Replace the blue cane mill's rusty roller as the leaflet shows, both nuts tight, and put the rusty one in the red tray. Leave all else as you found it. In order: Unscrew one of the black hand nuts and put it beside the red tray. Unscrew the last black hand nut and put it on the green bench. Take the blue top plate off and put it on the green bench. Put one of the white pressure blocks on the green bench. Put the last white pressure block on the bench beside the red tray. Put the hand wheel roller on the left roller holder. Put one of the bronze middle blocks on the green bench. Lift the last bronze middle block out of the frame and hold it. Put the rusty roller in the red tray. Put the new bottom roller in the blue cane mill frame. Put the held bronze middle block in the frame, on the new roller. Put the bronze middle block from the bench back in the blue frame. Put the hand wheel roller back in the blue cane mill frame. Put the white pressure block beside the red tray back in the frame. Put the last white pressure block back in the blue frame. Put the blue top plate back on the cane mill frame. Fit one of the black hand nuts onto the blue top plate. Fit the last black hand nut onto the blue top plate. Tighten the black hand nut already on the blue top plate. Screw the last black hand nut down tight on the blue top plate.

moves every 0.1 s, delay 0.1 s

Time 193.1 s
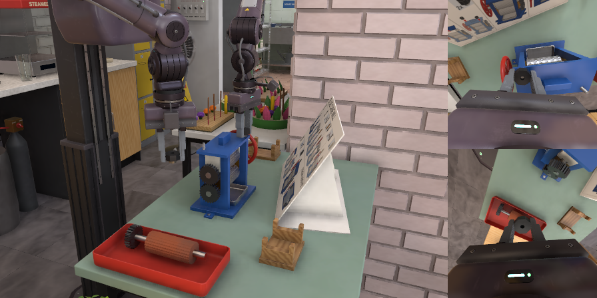C520 R471588465500600500598500518032e415481433 L515595530500600500434500425032e525480589

L499499502500554499500e500500499
L499499502500554499500e500501499
L499499502500555499500e500501499
L499499502500555499500e500503499
L499499502500554499500
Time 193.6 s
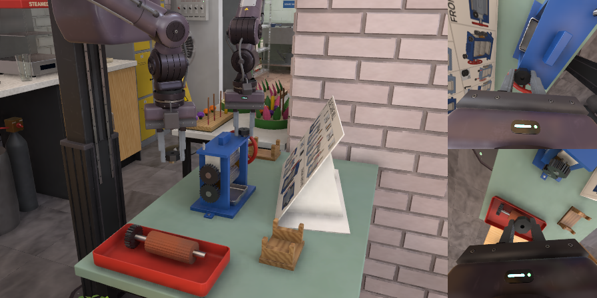C520 R471588465500600500598500518032e415480433 L515595530500600500402500518032e525478588

L499499502500554499500e500500499
L499499502500553499500
L499499502500546499500
L499499501500537499500
L499499501499521499500
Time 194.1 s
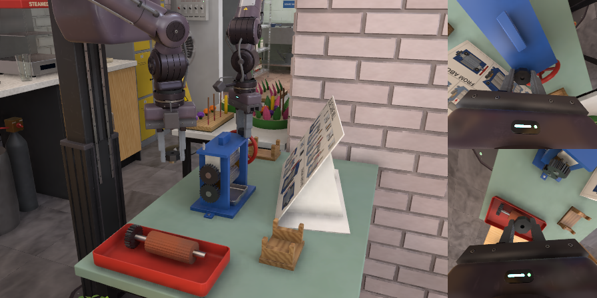C520 R471588465500600500598500518032e415480433 L515595530500600500466500594032e524475585

L499499501499507499500
hold
hold
L499499501499500499514
hold
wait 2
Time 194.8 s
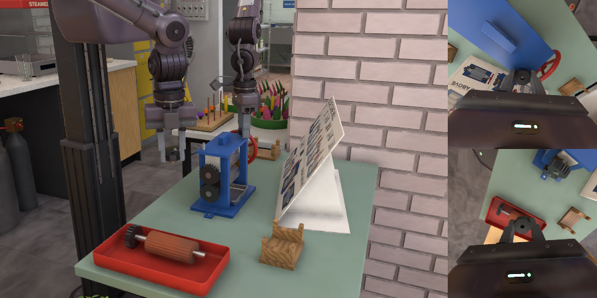C520 R471588465500600500598500518032e415480433 L515595530500600500479500598032e524474585

hold
hold
L501499502500490500500
L501500502500474500500
L500500501500460500500
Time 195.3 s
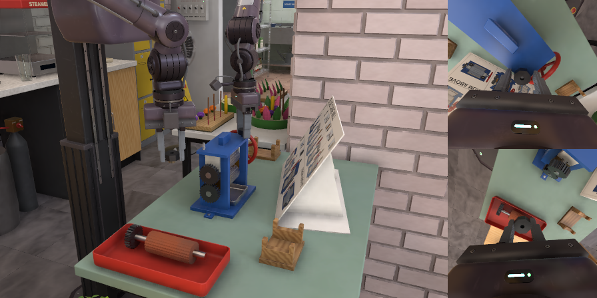C520 R470588465500600500598500518032e416480433 L515595531500600500468500595046e524475585

L499500501500451500500
L499499501499447500500
L500499502499446500500
L500499502500446500500
L499500501500446500500
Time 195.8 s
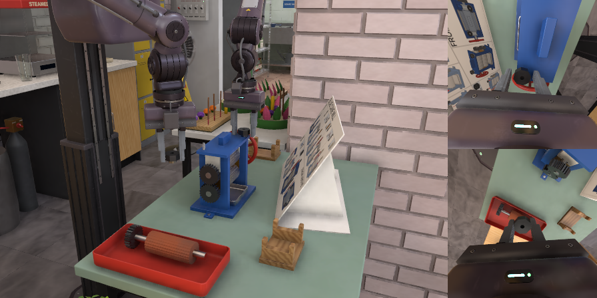C520 R471588465500600500598500518032e416480433 L515595531500600500404500528046e526483591

L499500501500446500500
L499500501500446500500
L500499501500446499500e500512505
L499499501499446500500
L499499502499446500500
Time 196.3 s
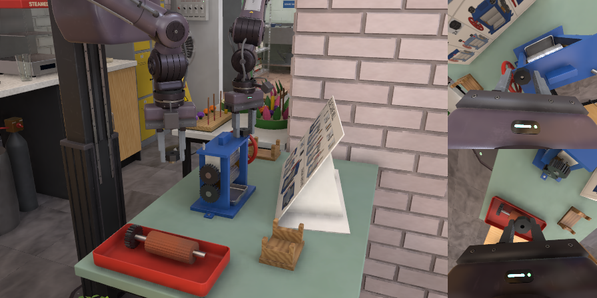C520 R471588465500600500598500518032e415480433 L515595530501600500426500432046e526491595

L500500502500445500500
L500500501500446500500e498512499
L499500501500446500500
L499499501500446500500
L499499501500445500500e500501500
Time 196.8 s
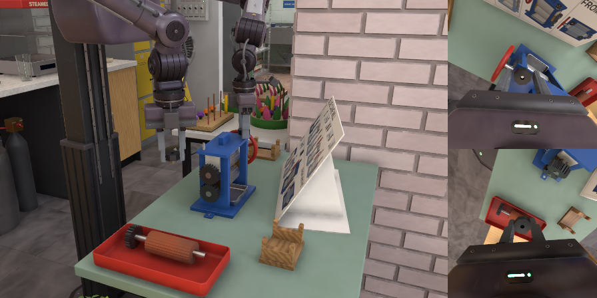C520 R471588465500600500598500518032e415480433 L515595530500600500531500405046e526500598

L499499501500446500500
L499499501500446500500e500499498
L499500502500446500500e500499499
L500499501500446500500e500498497
L500500501500450500500e500499498
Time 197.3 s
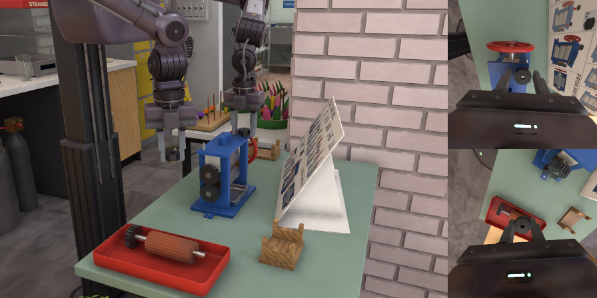C520 R471588465500600500598500518032e415480433 L515595531500600500597500477046e526499598

L500499501499458500500
L499499502499471500500
L499500502500487500500
hold
L499499501500500500500
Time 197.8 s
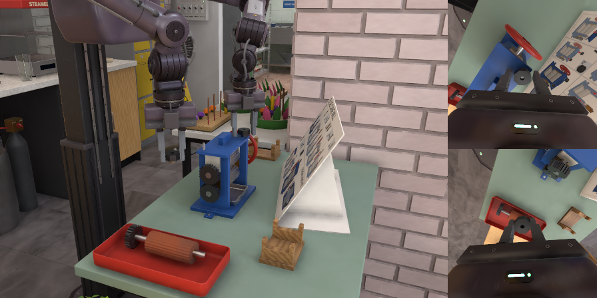C520 R471588465500600500598500518032e415480433 L515595531500600500598500522046e525501599

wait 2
L499499501500500500460
L499500501500500500460
L500500501500500500460
hold
L499499501500500500467
hold
